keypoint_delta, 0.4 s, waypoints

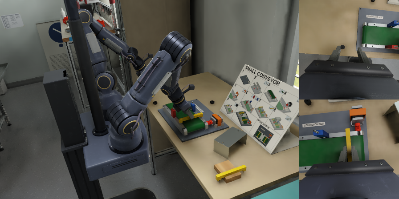R 141 703 1087, 45 88 15, 33 0 -95, 13. L -49 616 1357, 44 88 14, 32 -1 -95, 54. Base. Camera 789, -5 47 88, 99 11 0

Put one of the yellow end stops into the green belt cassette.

R501512499504501488496501513 L500500500
